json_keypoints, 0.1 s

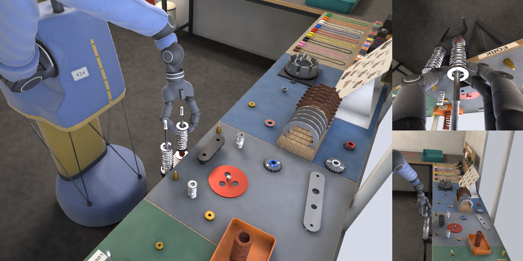R 644 -24 73, 29 -19 -94, 52 85 -1, 32, tips 0 -29 176, 15 29 178, -15 21 178. Base. Camera 1088 -664 782, -38 63 -68, 84 54 3
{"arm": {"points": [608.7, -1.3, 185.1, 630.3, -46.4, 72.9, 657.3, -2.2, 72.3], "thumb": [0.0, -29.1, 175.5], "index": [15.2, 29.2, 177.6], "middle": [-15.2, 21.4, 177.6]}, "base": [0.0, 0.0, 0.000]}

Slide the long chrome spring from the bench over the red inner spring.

{"arm": {"points": [608.3, -1.5, 161.8, 634.1, -39.8, 49.5, 653.3, -8.2, 49.2], "thumb": [0.0, -7.4, 167.5], "index": [15.2, 10.3, 171.7], "middle": [-15.2, 3.6, 171.1]}}
